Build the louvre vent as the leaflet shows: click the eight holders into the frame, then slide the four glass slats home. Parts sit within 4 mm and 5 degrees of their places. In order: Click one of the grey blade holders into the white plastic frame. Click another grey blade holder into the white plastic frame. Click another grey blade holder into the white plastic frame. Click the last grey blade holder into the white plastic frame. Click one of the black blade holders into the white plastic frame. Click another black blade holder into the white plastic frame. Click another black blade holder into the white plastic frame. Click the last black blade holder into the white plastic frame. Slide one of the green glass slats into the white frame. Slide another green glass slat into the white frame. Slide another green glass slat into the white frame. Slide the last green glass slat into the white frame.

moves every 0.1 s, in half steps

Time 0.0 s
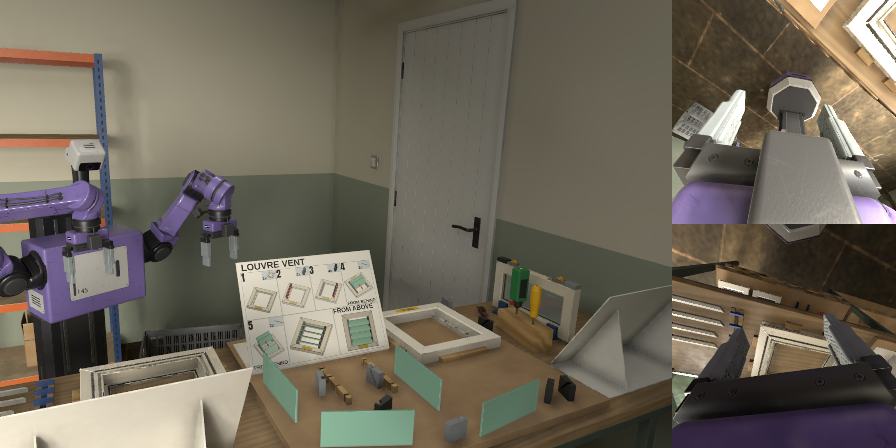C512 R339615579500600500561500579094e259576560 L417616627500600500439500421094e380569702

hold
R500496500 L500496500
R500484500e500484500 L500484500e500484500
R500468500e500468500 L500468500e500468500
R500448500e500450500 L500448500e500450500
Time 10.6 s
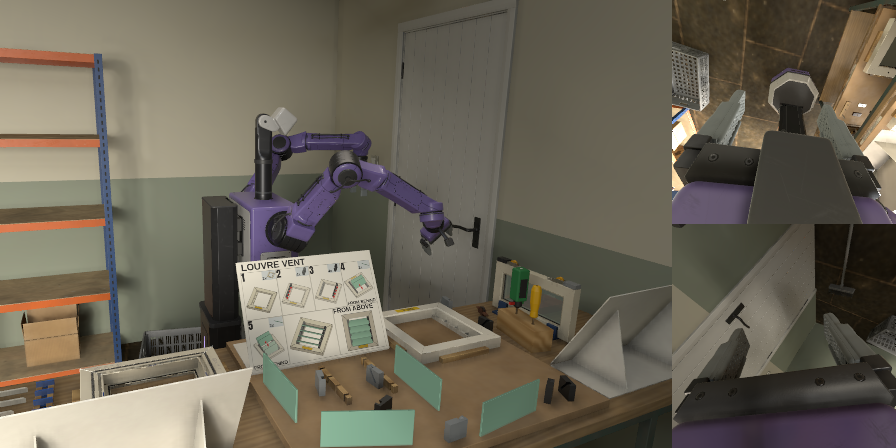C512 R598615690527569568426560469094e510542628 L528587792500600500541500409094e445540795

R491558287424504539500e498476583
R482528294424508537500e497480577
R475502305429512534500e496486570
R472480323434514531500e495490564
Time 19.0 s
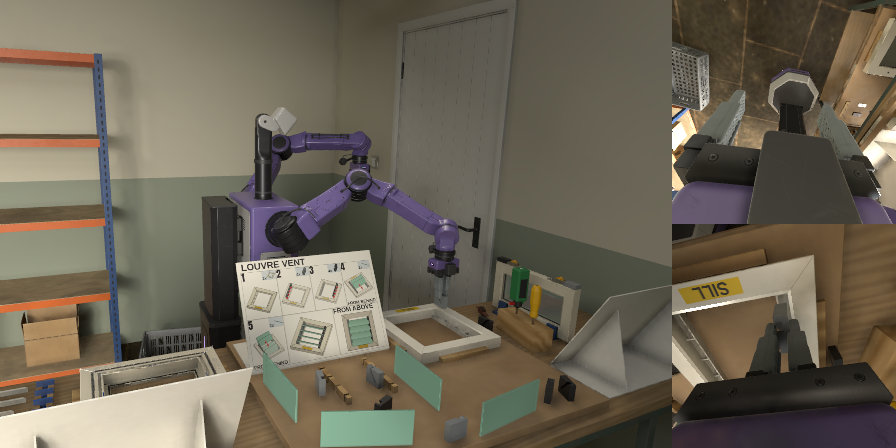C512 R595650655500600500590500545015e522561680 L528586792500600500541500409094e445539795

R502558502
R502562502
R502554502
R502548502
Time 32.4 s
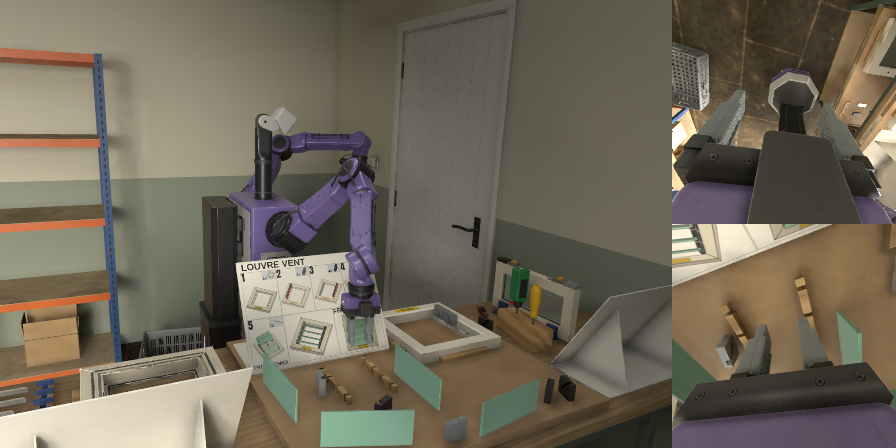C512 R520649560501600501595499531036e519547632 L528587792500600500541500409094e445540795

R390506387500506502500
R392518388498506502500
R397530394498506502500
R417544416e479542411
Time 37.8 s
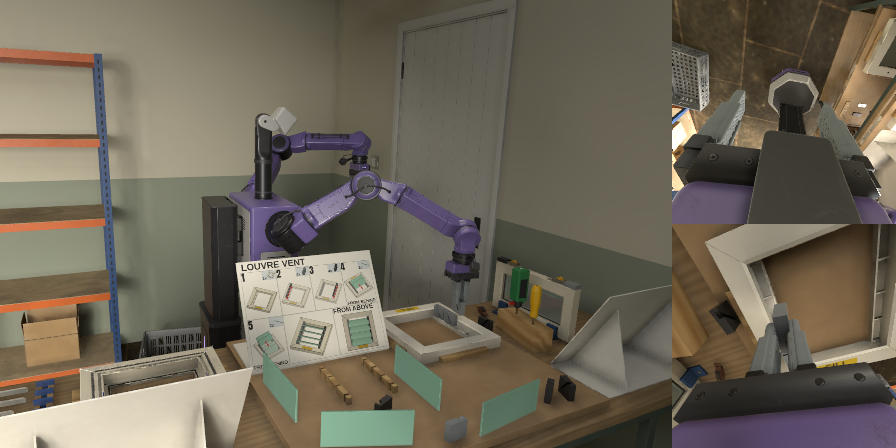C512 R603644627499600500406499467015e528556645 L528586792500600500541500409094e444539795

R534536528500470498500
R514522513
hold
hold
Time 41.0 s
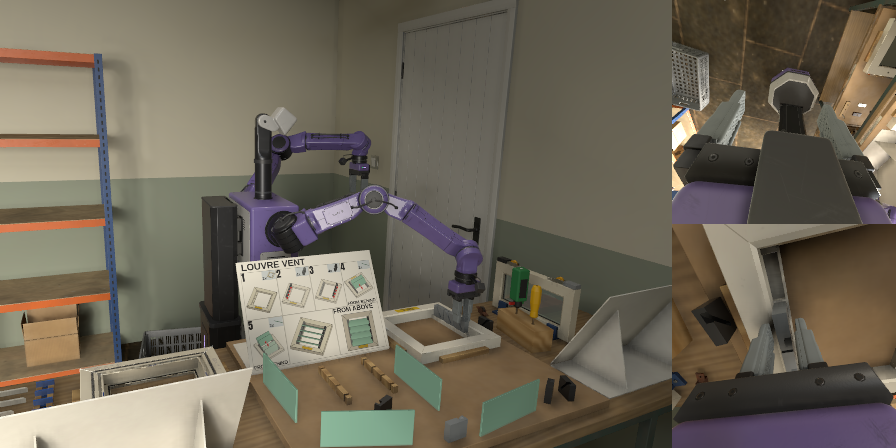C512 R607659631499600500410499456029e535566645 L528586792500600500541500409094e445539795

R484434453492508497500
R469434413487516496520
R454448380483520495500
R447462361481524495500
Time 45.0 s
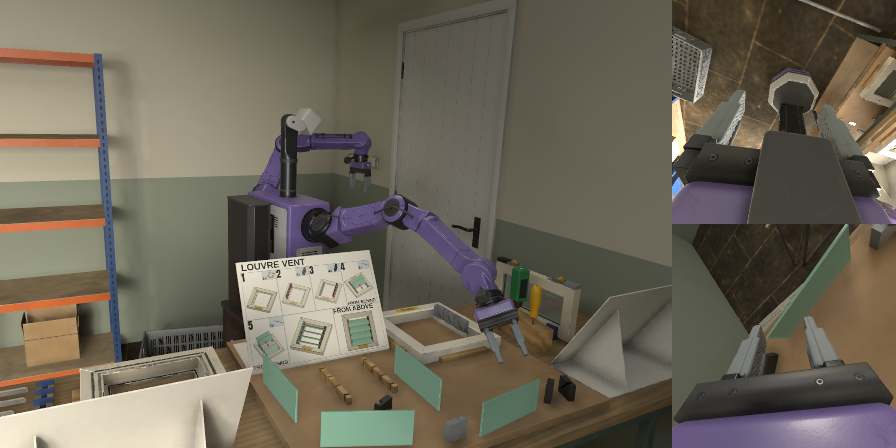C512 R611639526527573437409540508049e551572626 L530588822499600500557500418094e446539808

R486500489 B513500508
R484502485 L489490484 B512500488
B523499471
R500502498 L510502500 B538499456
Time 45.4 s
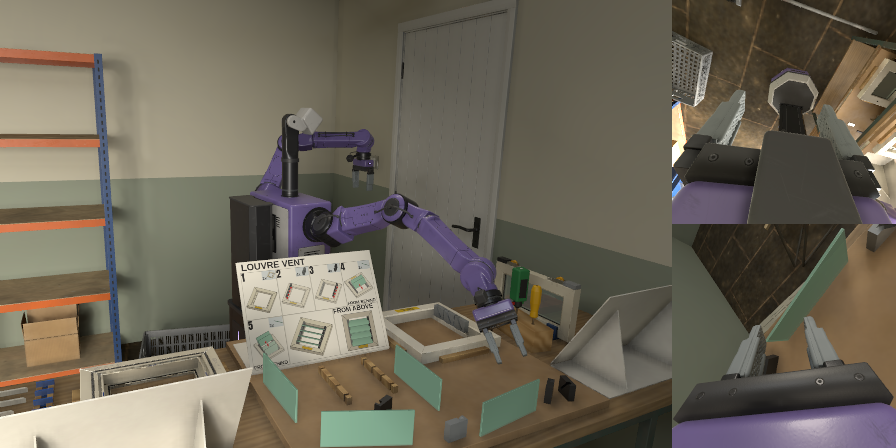C512 R609639523525573437409541511049e555572628 L537585821501600501555500416094e453539812

R509502506 L521510510 B551498443
B560497433
R500502498500502500500 B566495424
R495504493 B568495422
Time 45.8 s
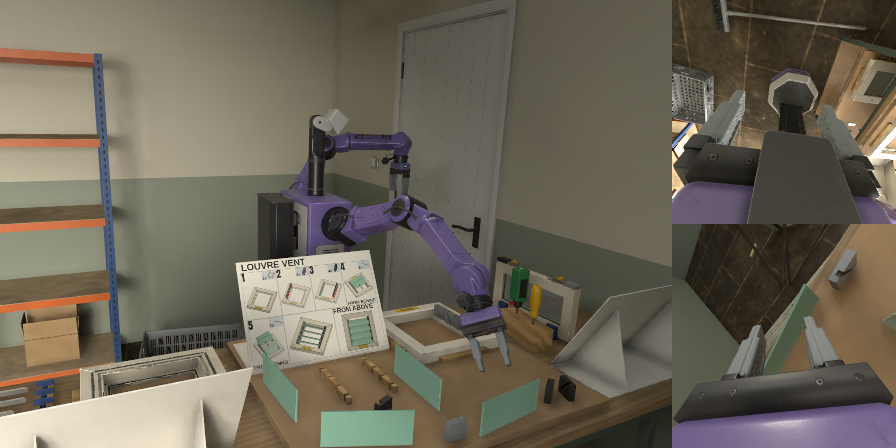C512 R593638510512573433413541528049e558572622 L580587817500600500538500408094e491539821

L497496491 B567495423
R500502498 B563496430
B556496437
B546497449
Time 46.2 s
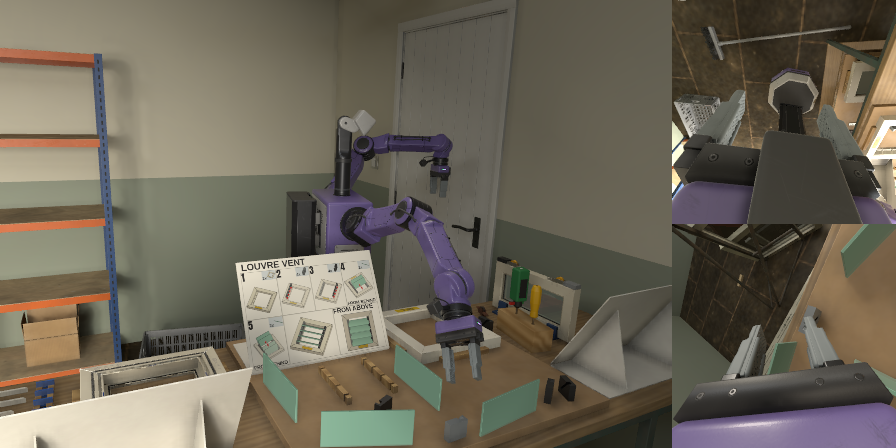C512 R576639499501573432419541543049e560572615 L616587803500600500522500402094e534539823

R496500499 B533498463
R496500499 L490494498 B519499481
hold
R499494504 L491496506
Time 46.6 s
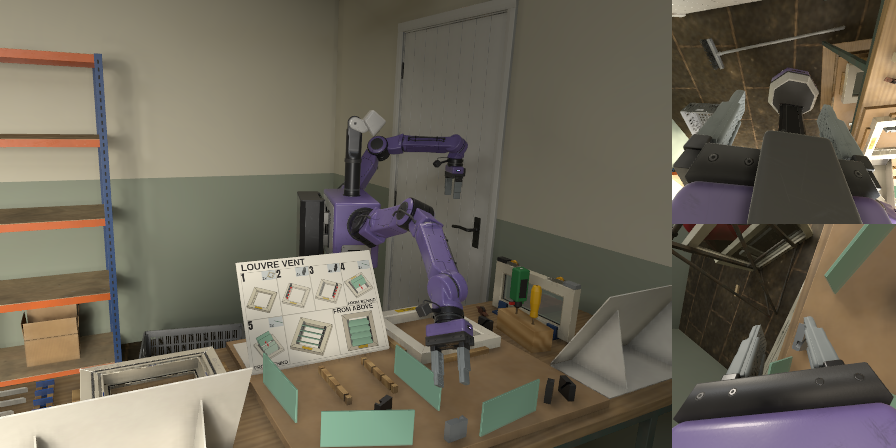C512 R568640496496573432423541549049e561572613 L630587796500600500515500401094e550539822

L493498507
R502498502500498500500
hold
hold
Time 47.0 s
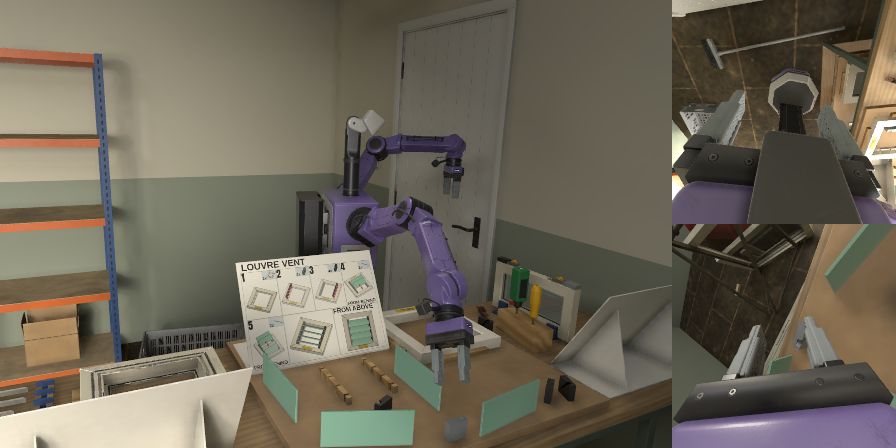C512 R569639496496573432422541548049e561572613 L629587797500600500515500401094e549539822

hold
hold
hold
hold
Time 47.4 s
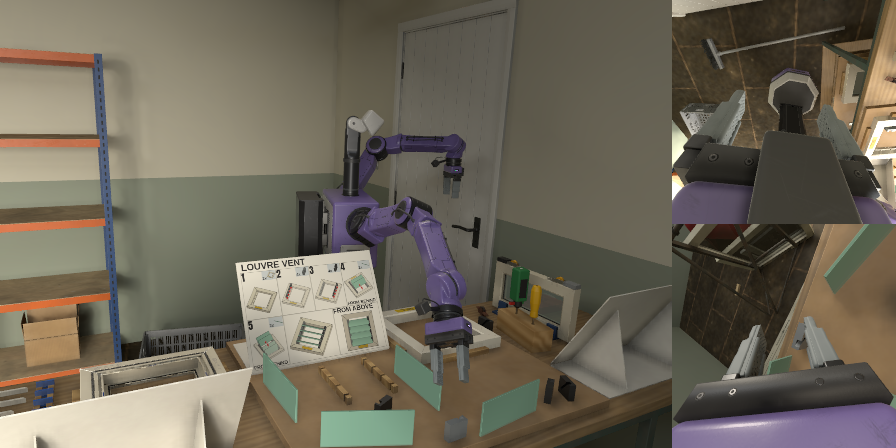C512 R568639496496573432422541548049e561572613 L629586797500600500515500401094e549539822

hold
R500520498
R500538498
R498556498
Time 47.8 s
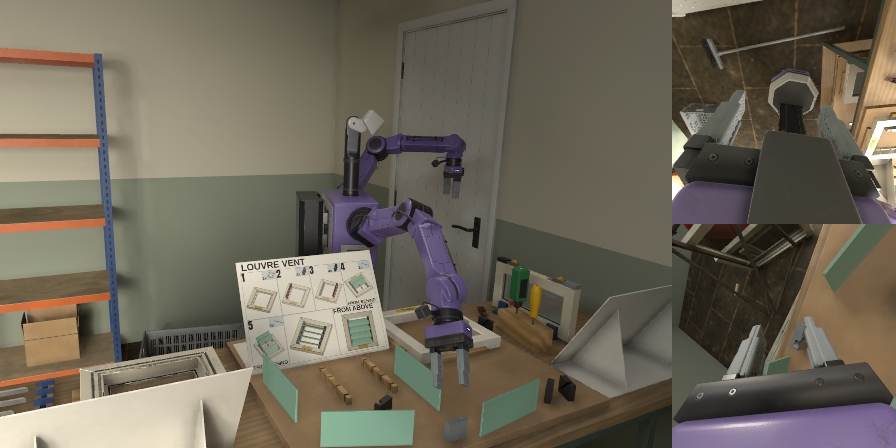C512 R568642496496573432422541548049e561573612 L629586797500600500515500401094e549539822

R501562496
R501560496
R500554498
R500536500
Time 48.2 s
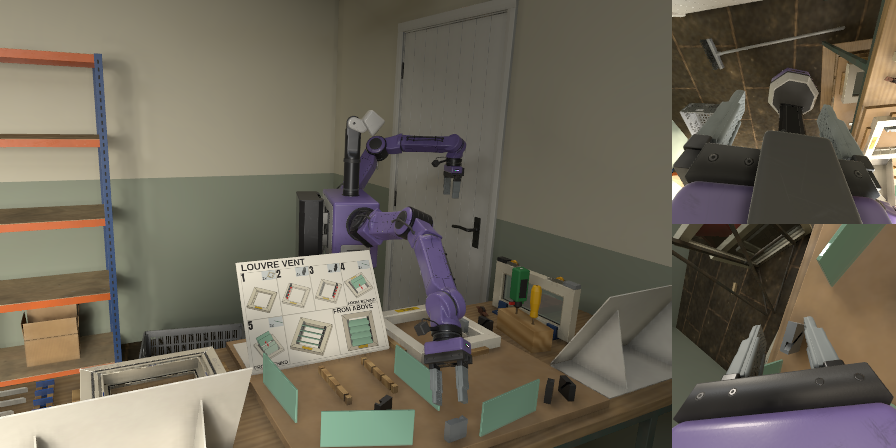C512 R568650495496573432422541548049e561579610 L629586797500600500515500401094e549539822

hold
hold
hold
hold
R500506498509496495511
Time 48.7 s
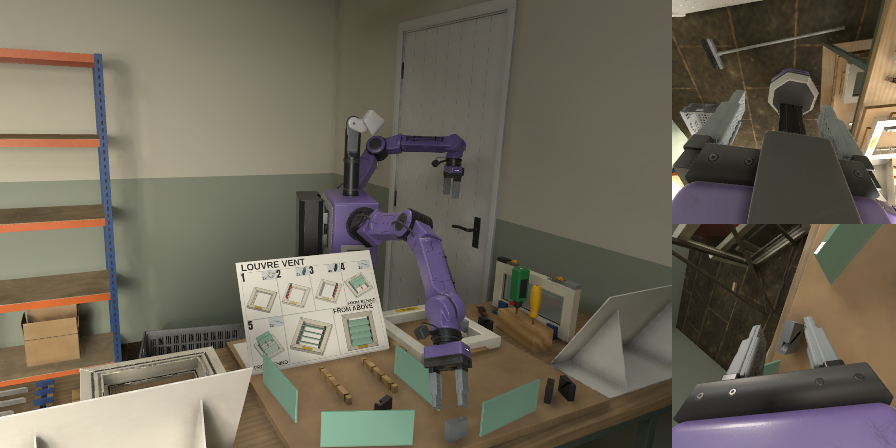C512 R568653496496573432422541548049e561580610 L629586797500600500515500401094e549539822

R505514497516492491500
R516536493516492491500
R522556490511494494500
R520554489
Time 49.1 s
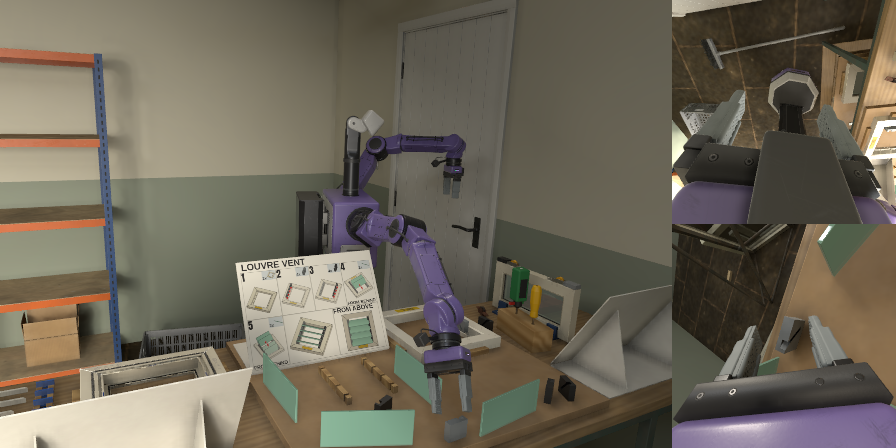C512 R570657495502578437422540548060e556585607 L628586797500600500515500401094e549539822

R512538490
hold
hold
hold
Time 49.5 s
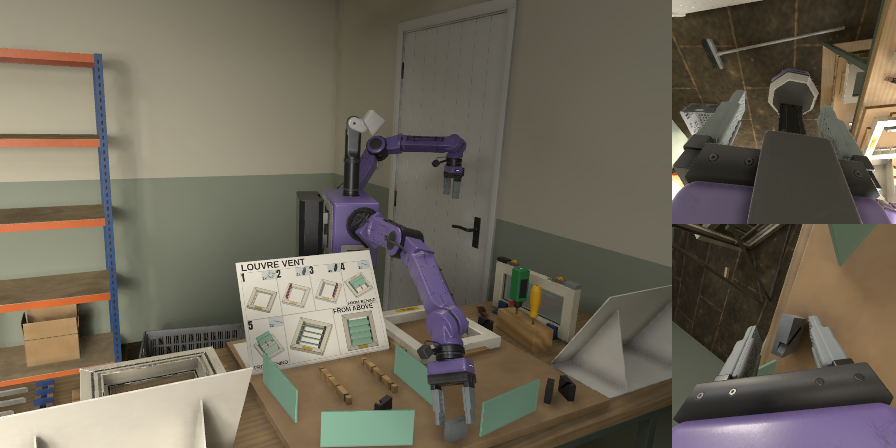C512 R572662493502578438422540548060e555591606 L629586796500600500515500401094e549539822

R500500502500500498460
R502502500500500500460
R502502500500500500460
R500502500500500500478
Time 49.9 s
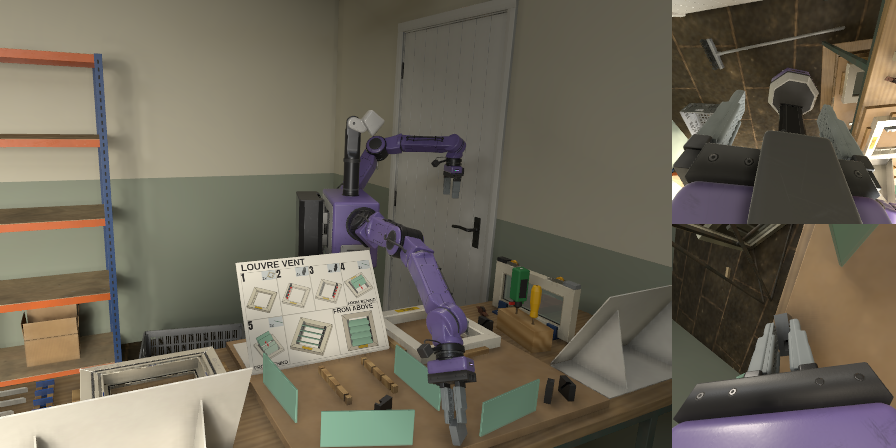C512 R572661494502578438422541548015e555591606 L629586797500600500515500401094e549539822

hold
hold
hold
hold
R501482504
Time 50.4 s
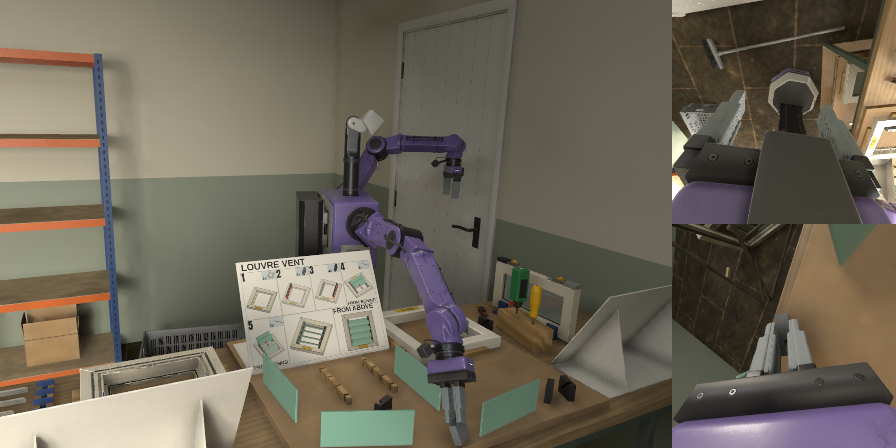C512 R572661494503578438422541548015e555591606 L629587797500600500515500401094e549539822

R506458513502496502500
R516438546503490507500
R526430582502482511500
R532438617504476513500
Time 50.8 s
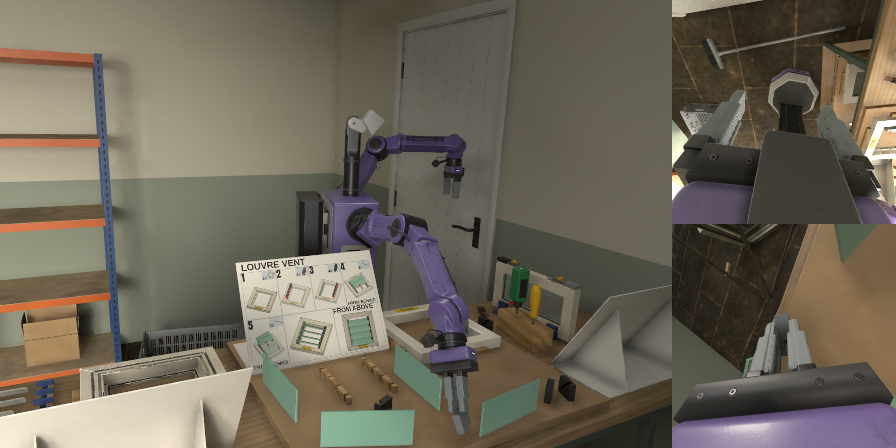C512 R574656496503579438420539546015e558579609 L629586796500600500515500401094e549539822

R535450636503472515500
R540464643505470517500
R542476643505468517500
R546484644505466517500
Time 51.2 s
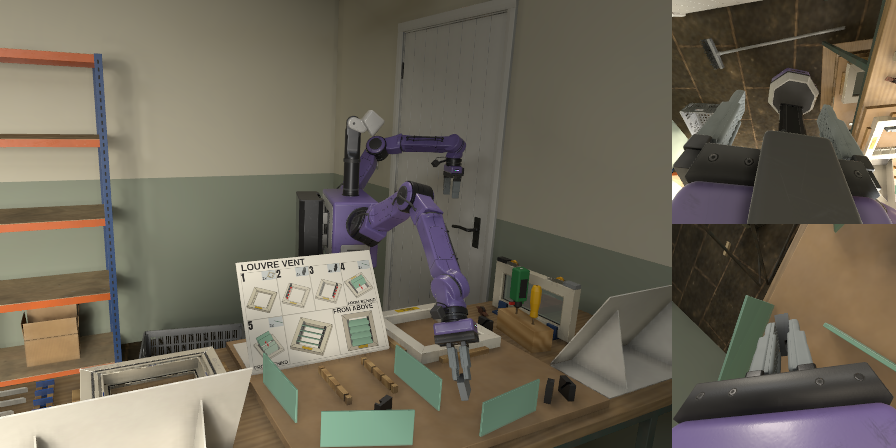C512 R580648519506580440411532532015e562559621 L629586797500600500515500401094e549539822

R547486646505466517500
R547484648505466515500
R549484649505466515500
R547486648503466515500
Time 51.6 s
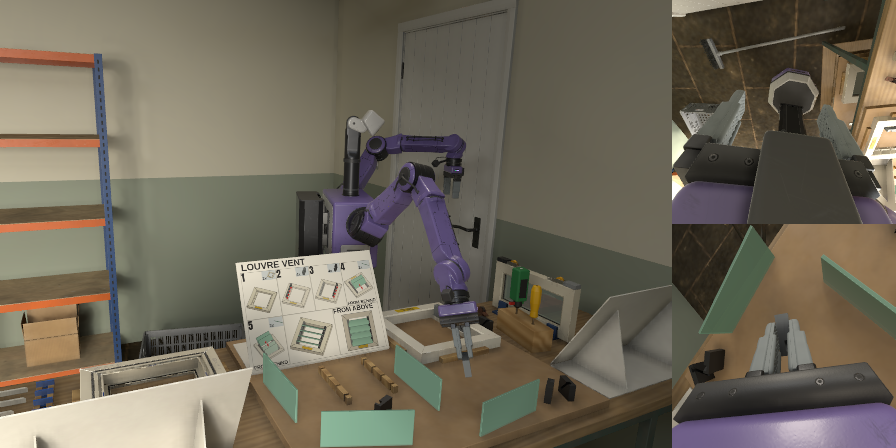C512 R588645541510582443404523517015e564546634 L629586797500600500515500401094e549539822

R549486647503466515500
R547486646503464515500
R547486646503464515500
R547486648502464514500
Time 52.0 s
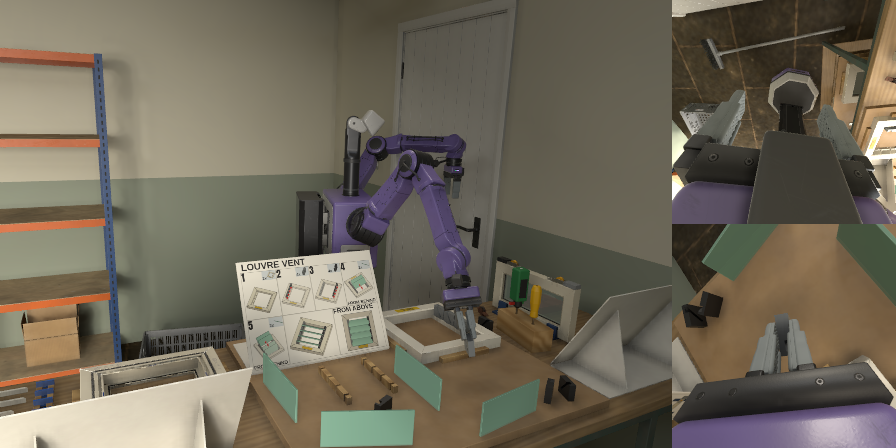C512 R594643560514583446401517501015e565538648 L629586797500600500515500401094e549539822

R547486648502464514500e507470609
R549486649502466514500e503474610
R549488649502466514500e497480609
R549490649500464514500e489484606
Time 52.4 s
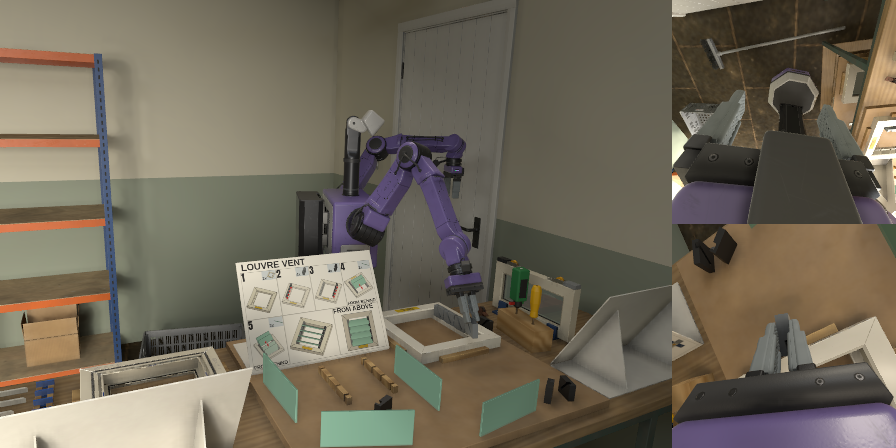C512 R603640585517584449402509481015e566534665 L629586797500600500515500401094e549539822

R547496646500464512500e486490601
R546510644500464512500
R543526638500466512500
R533540611500472510500
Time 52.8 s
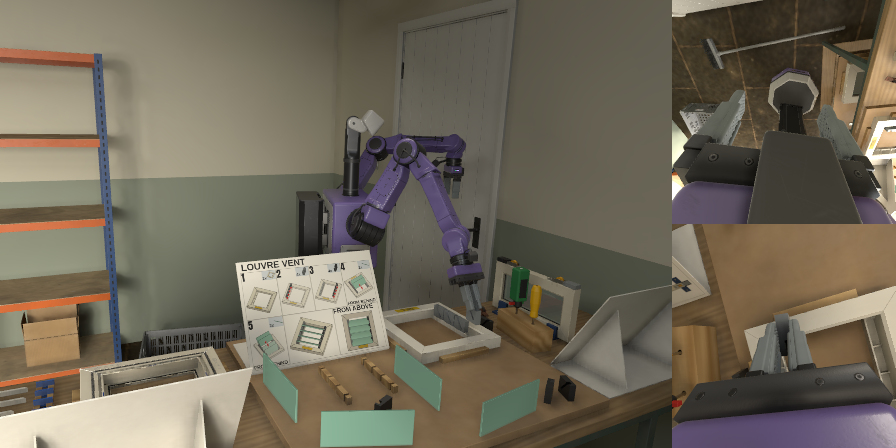C512 R610640607521585452407503464015e565533681 L629586797500600500515500401094e549539822

R525548579501480506500
R514538545
hold
hold
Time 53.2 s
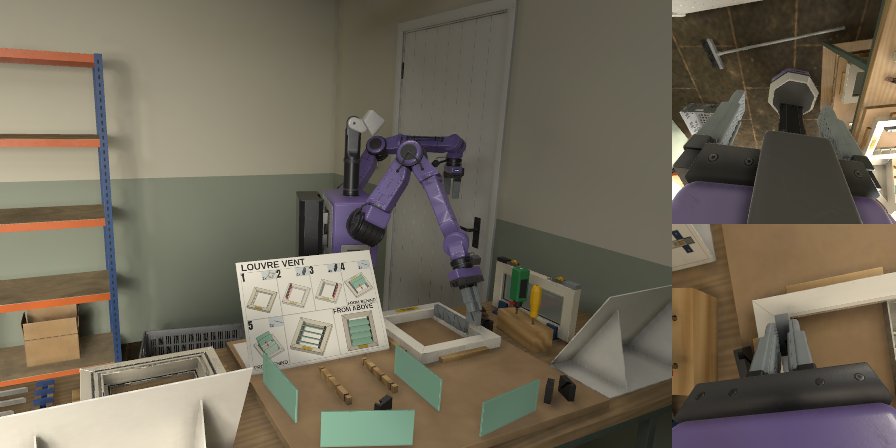C512 R613646617523586454410500456015e567535685 L629587797500600500515500401094e549539822

hold
hold
hold
R502510502
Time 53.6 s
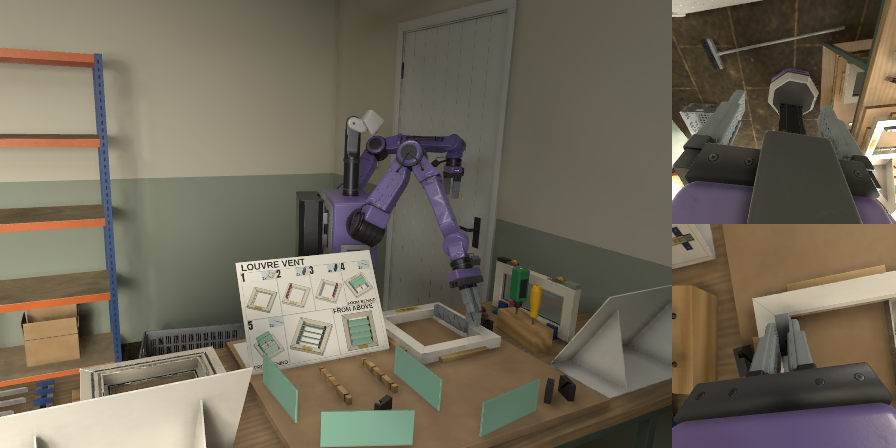C512 R613647617523586454410500456015e568535685 L629586797500600500515500401094e549539822

R502522502
R501542504
R502558502
R502560502
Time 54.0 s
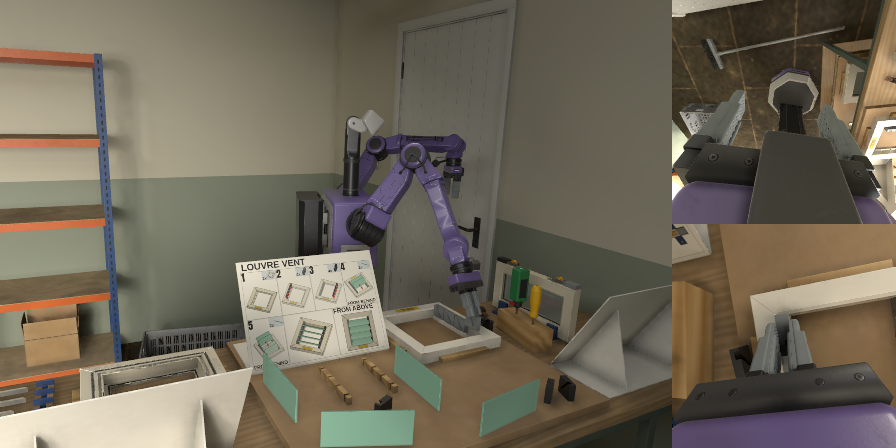C512 R613652618523586454410500456015e572537684 L629586797500600500515500401094e549539822

R502556502
R502548500
R500544502
R498534502
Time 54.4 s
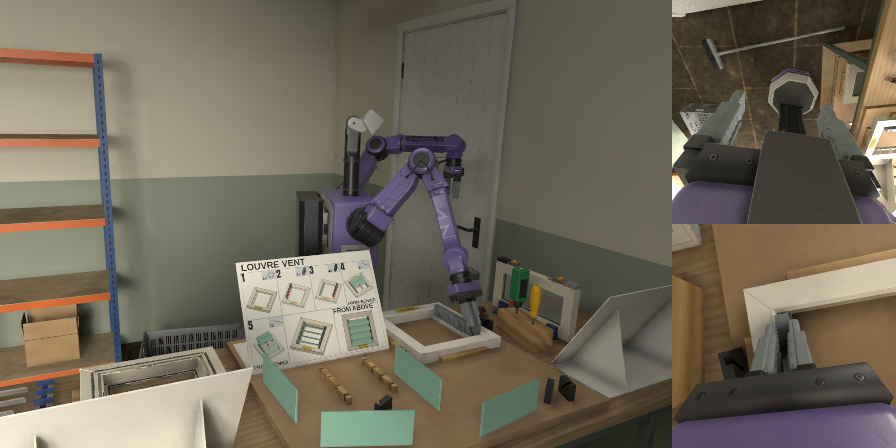C512 R614659618524585454410501456015e578541682 L628586797500600500515500401094e549539822

hold
R500524500
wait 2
R500514500
R498504500503500505514
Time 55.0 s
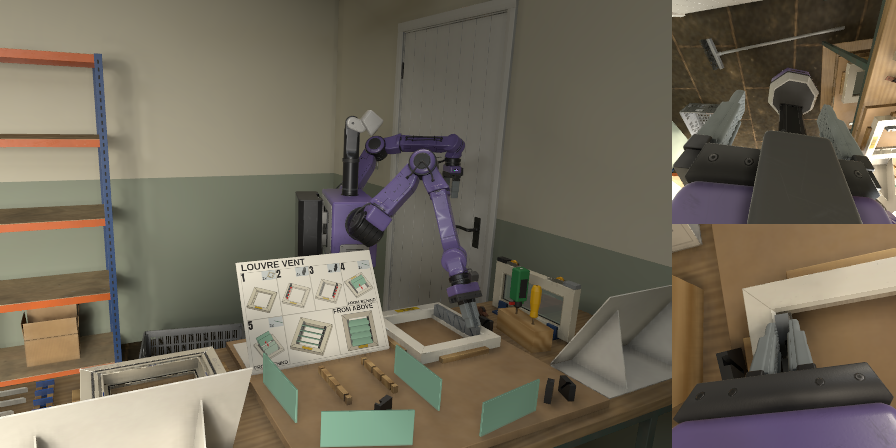C512 R614659618524585453410501456015e579542682 L628586797500600500515500401094e549539822

R498502500
hold
hold
R498492502
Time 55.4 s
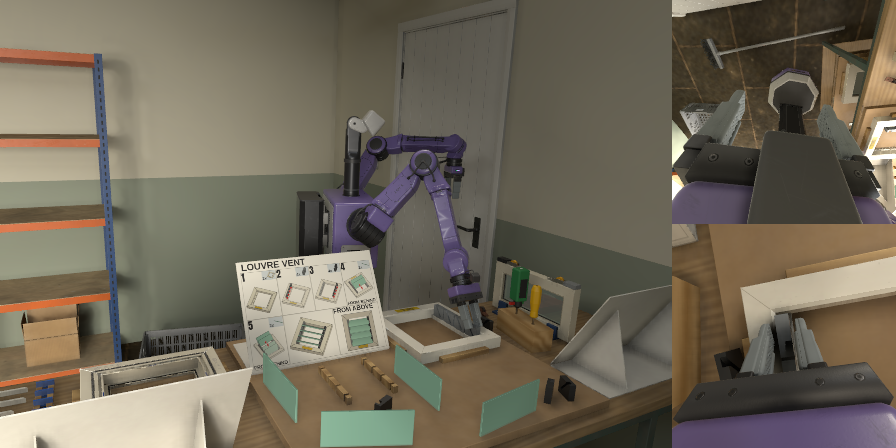C512 R614660618522586454410500456029e578542682 L629587797500600500515500401094e549539822

R500480502
R502466500500500500511
R502446500
R500436500
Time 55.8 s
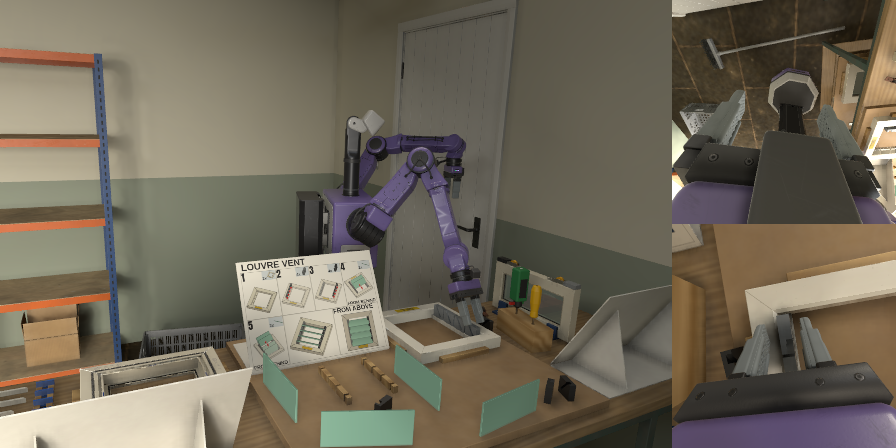C512 R614656618522586454410500456040e575540683 L629586797500600500515500401094e549539822

R498446500
R498466500
hold
hold
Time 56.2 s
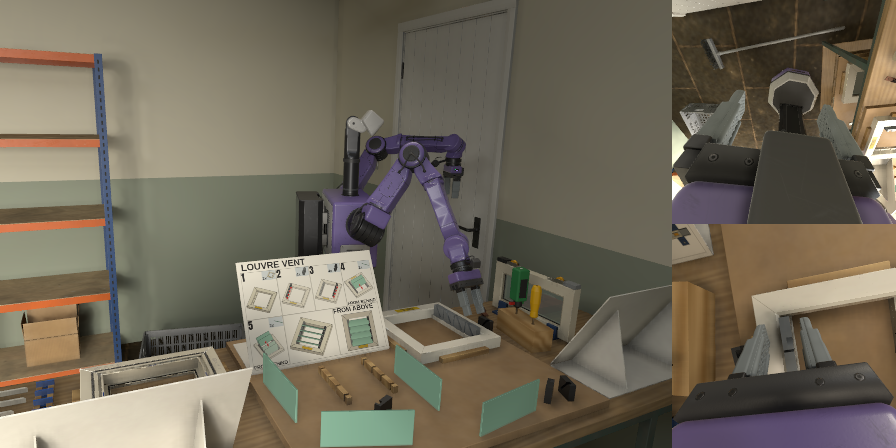C512 R614649618523586454410500456040e570536685 L628586797500600500515500401094e549539822

hold
hold
R503508492500500500460
R507516485
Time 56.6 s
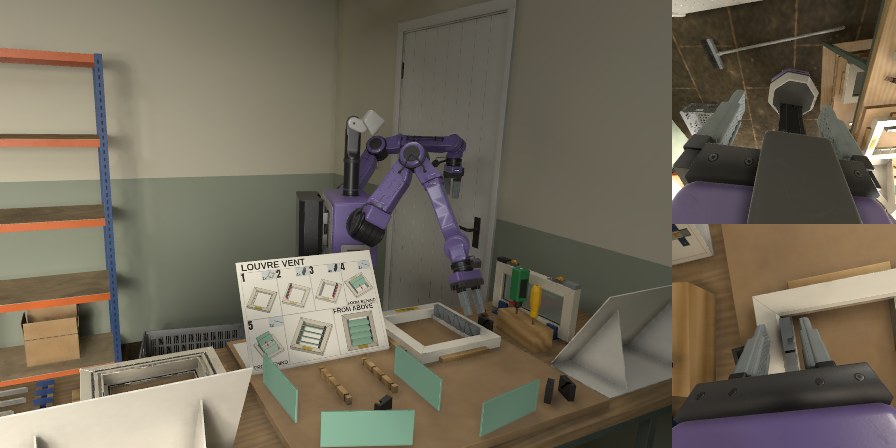C512 R614649618522586454410500456025e570536685 L629586797500600500515500401094e549539822

R509526483
R506530487
R503532494
R500532500
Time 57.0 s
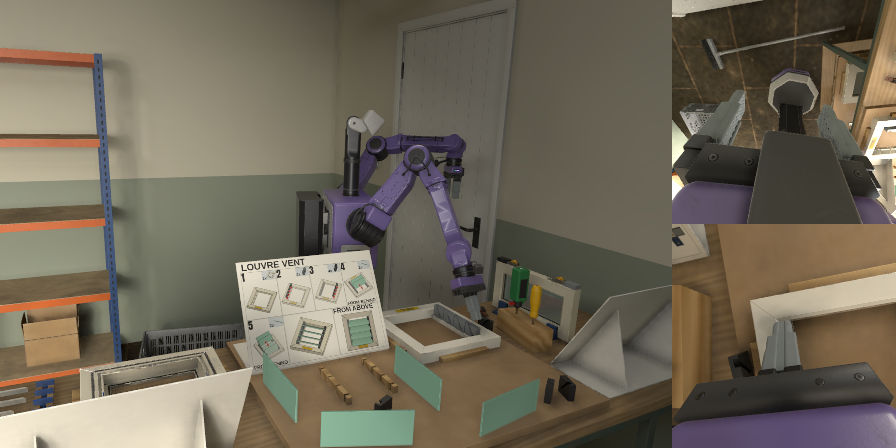C512 R615653615522586454410500456000e574538682 L629586797500600500515500401094e549539822

R500536502
R500538502
R500530500
hold
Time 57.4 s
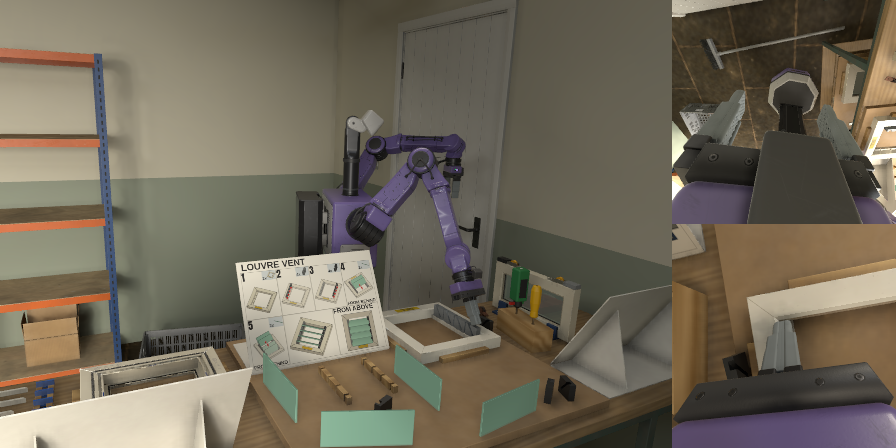C512 R615656616523586454410500456000e577541681 L628586797500600500515500401094e549539822

hold
hold
R492510497
R489492496
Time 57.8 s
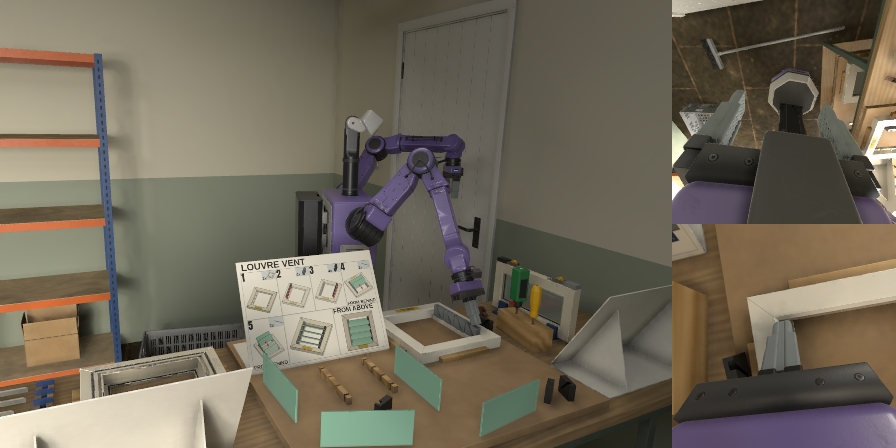C512 R615656616524585453410500456000e577541681 L628586797500600500515500401094e549539822

R492468490
R500446480502502500500
R521432449498508498500
R539436417495516495529e503500480
